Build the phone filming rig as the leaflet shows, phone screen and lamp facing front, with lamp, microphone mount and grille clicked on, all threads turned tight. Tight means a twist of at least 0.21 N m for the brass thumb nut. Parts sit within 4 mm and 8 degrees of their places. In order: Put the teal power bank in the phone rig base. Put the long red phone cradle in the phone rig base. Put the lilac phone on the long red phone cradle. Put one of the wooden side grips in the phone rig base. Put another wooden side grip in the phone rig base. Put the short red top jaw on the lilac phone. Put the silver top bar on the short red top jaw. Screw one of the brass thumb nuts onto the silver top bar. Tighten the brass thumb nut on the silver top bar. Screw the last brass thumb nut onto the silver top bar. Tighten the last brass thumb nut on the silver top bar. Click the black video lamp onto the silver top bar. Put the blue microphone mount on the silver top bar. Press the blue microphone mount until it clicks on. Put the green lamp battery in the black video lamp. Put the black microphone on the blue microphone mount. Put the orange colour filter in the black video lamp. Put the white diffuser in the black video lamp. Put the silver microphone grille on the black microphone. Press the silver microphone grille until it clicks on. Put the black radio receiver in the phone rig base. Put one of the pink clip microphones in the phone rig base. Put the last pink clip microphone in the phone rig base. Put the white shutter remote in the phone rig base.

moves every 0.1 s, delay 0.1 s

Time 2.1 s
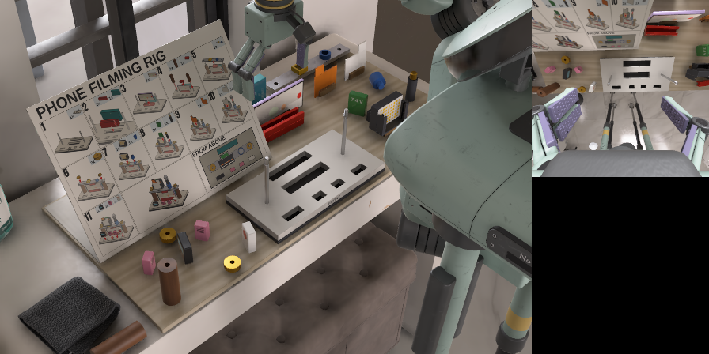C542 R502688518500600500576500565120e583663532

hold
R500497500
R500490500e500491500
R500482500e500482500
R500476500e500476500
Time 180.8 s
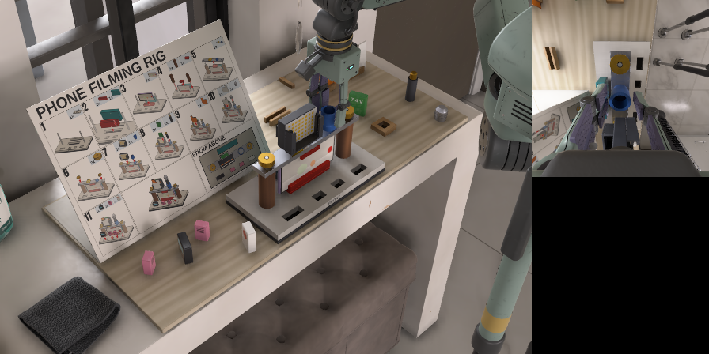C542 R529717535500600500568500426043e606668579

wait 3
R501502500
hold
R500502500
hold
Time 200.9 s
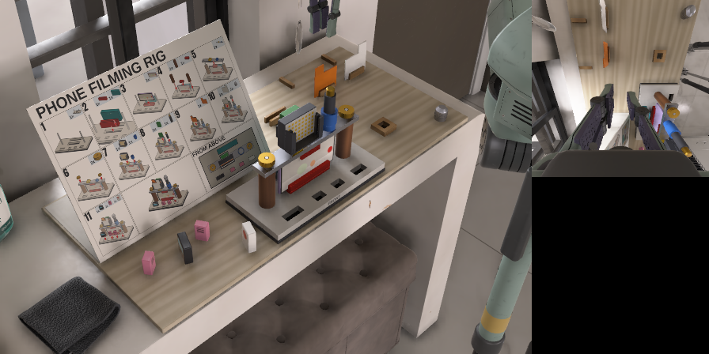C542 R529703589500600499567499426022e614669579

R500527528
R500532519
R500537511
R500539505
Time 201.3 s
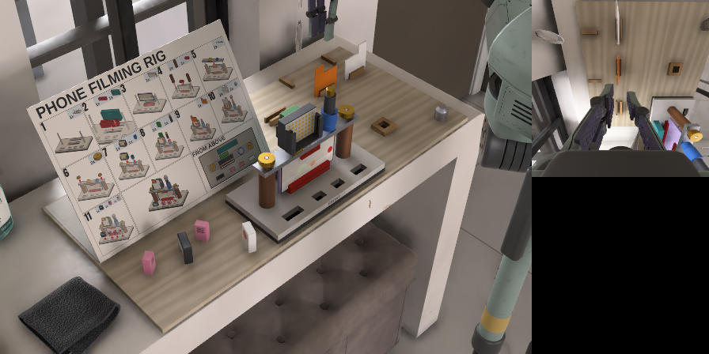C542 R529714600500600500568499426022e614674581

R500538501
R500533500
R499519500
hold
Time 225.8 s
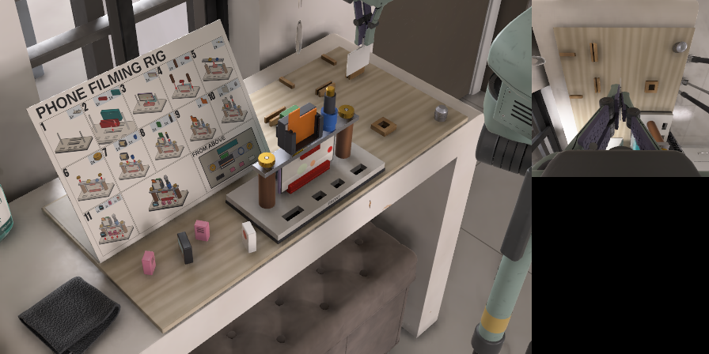C542 R552713593500600501567501426002e638671573

R495474448
R495474448
R495474449
R495475449
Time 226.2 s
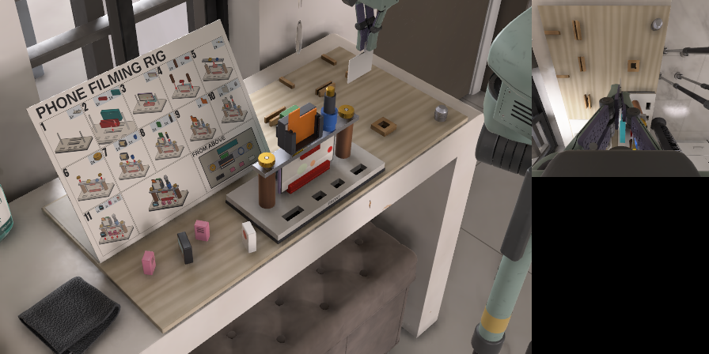C542 R550702571500600501568501426002e638663569

R495475449e485490501
R495474448e482491502
R494475450e480486499
R491476450e473487501
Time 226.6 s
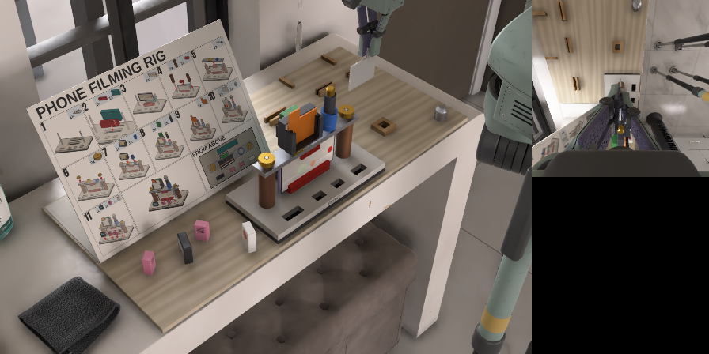C542 R548692550500600501567501426002e633657568

R487478452e462493507
R478482459e453496509
R469487465e445497508
R460493472e439500506
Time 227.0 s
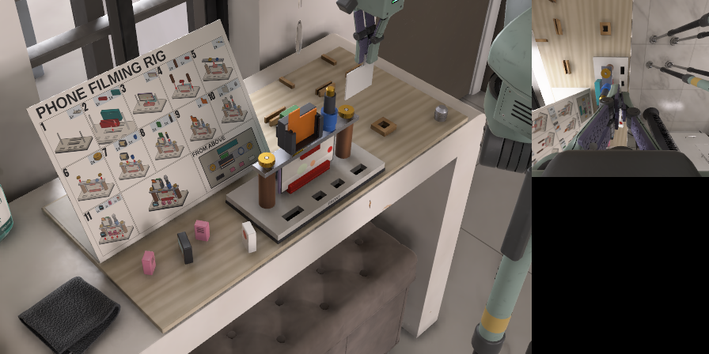C542 R543683532500600501567501426002e618652570

R454499477e438502502
R456506482e447504500
R464512486e455512502
R479518492e473515505
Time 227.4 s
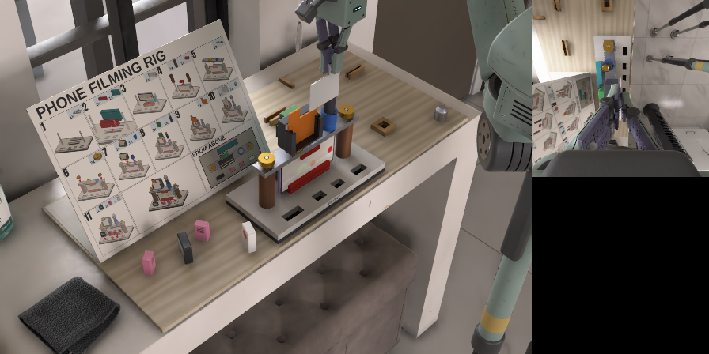C542 R526682522501600500567499426002e594652570

R492520498
R499514501
hold
hold
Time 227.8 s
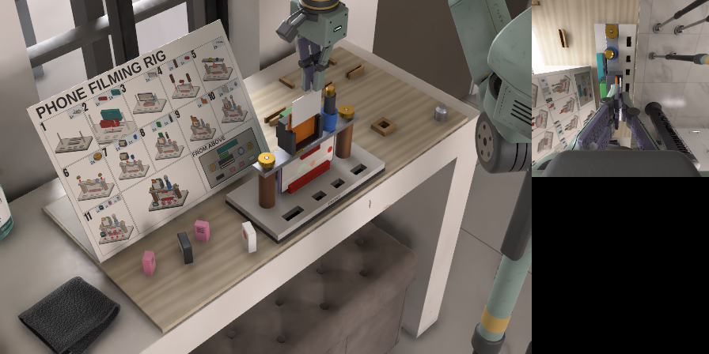C542 R520689520500600500567500426002e587657572

R500500500
hold
R500502500499500500500
R499504500499500499500
R499508500
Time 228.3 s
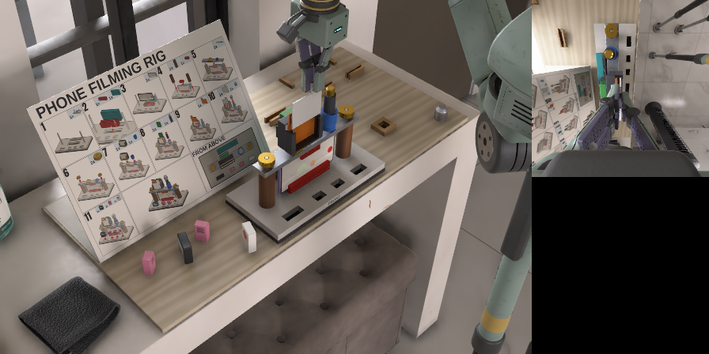C542 R520690520500600499567500426002e588657572

R500509499
R500507500
hold
R500500500
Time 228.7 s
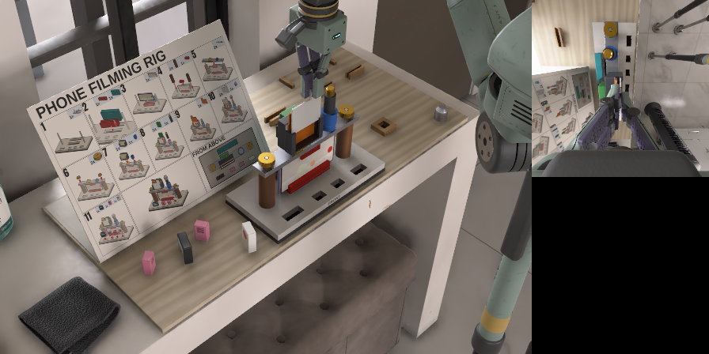C542 R520693520501600499567499426002e587659573

hold
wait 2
R500512500
R500523500
R500526500
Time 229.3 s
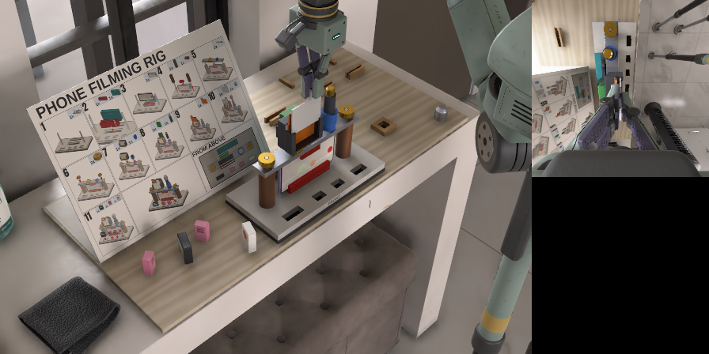C542 R520694520501600499567499426002e587659573

R500520500
R501511500
R500504500500500500510
R500501500500500500507
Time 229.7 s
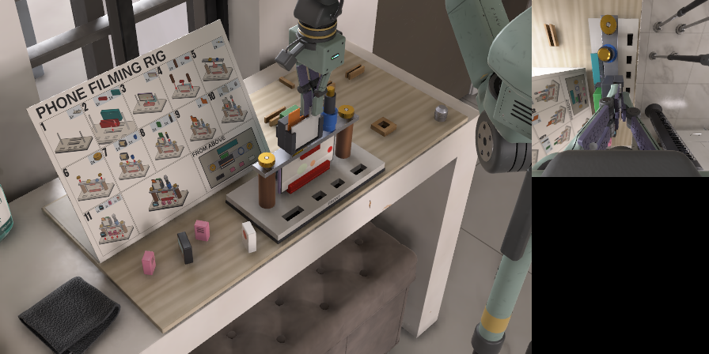C542 R520702520501600499568499426002e588663575

hold
hold
hold
hold
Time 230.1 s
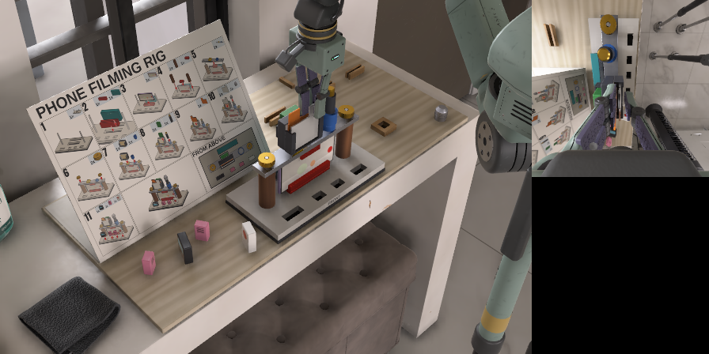C542 R520702520501600499568499426013e588663575

R504486502
R510475504500500500532
R525475508
R538486514
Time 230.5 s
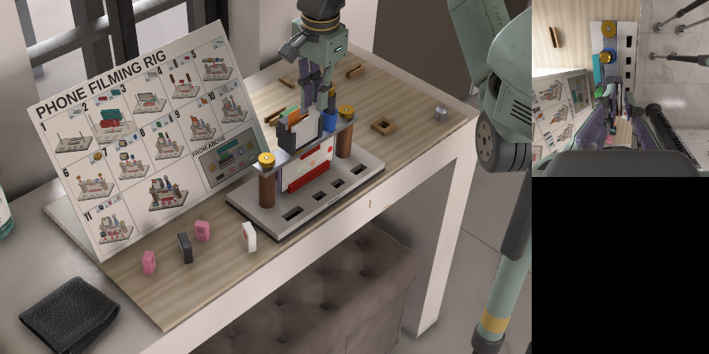C542 R522697520501600499568499426014e589661575

R548496519
R551503523
R549510526e562516503
R546516530e571511495
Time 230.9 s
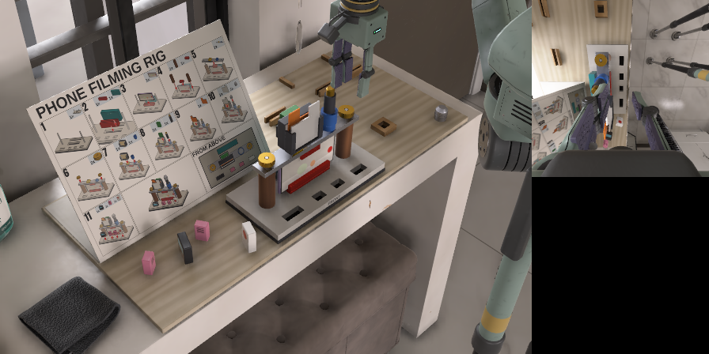C542 R539694527500600499568500426043e607666578

R543522533e576506485
R540526536e571510481
R536527537e564509476
R536528538500500500500e562508470
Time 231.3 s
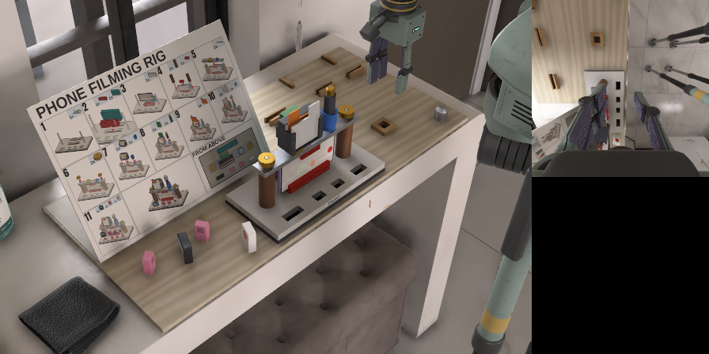C542 R557703541500600499568499426045e636670574

R537528538e558508466
R536527537e549510467
R536528538e543507465
R536528537e537513470
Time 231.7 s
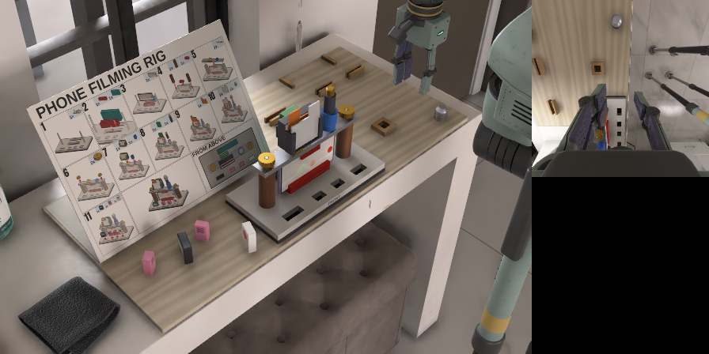C542 R572714556500600499568499426045e660675561

R536528537e531512472
R534529537e526510474
R530530533e520512480
R525531527
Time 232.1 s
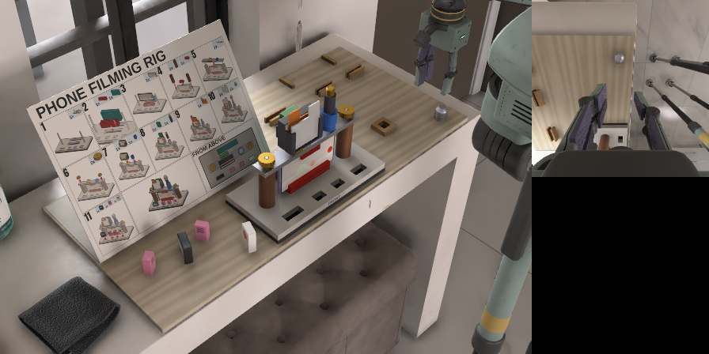C542 R587726571500600499568499426045e673679549

R516532518
R507528508502500500500
R501518503
R500506501
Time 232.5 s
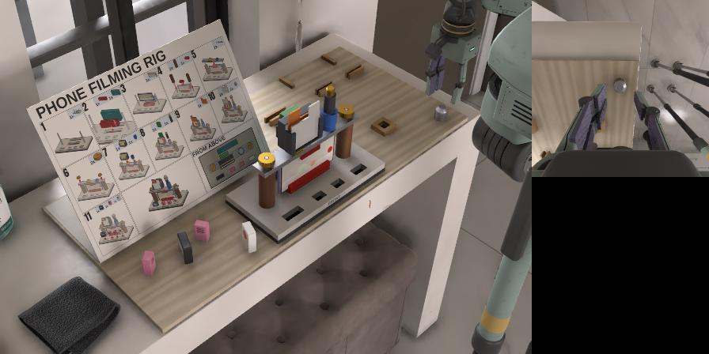C542 R594739579500600499568499426045e678687545

R499501500
hold
hold
hold
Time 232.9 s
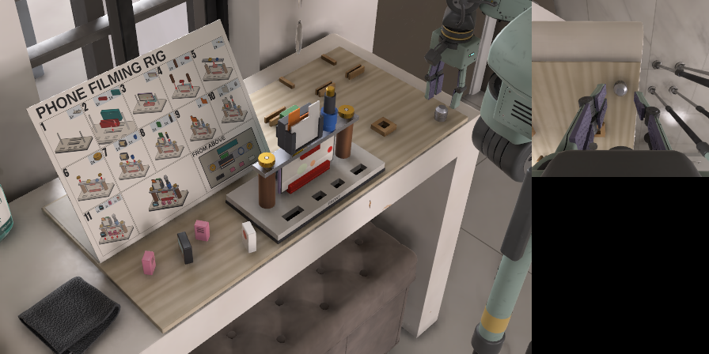C542 R594740579500600500568500426045e678688545

R500507500
R500514500
R500518500
R500517500
R500517500
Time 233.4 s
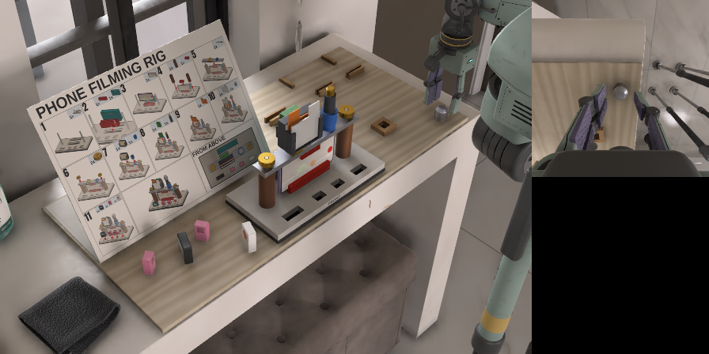C542 R594745579500600500568500426045e678690546

R500517500
R500511500
hold
hold
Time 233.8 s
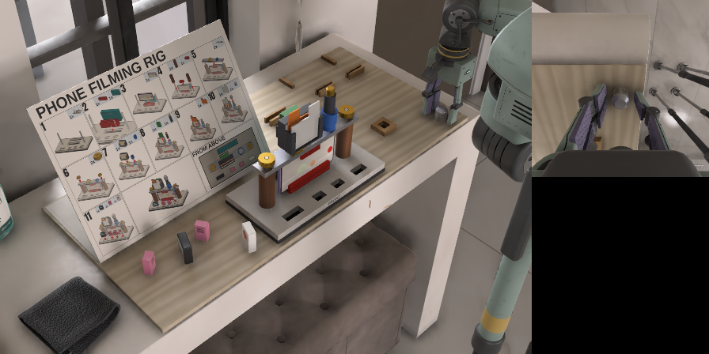C542 R594751579500600500568500426045e678693546

R500500500500500500473
hold
hold
hold
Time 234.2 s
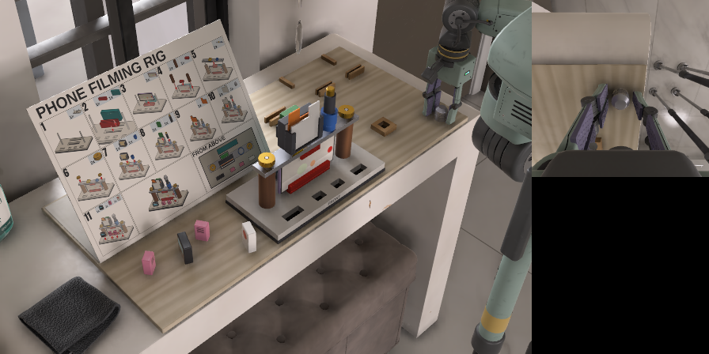C542 R594751579500600500568500426037e678693546

hold
hold
hold
hold
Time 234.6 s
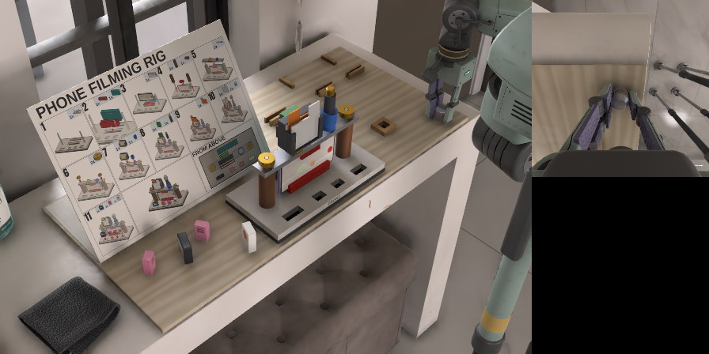C542 R594751579500600500568500426025e678693546

R500500500500500500490
hold
hold
hold
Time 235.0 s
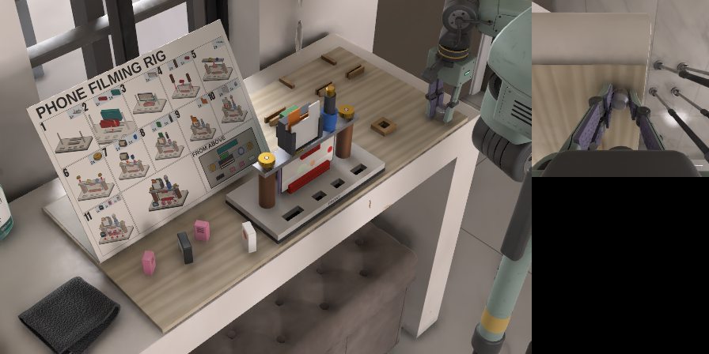C542 R594751579500600500568500426025e678693546

hold
R496487497
R490474494
R480466487
R472466481
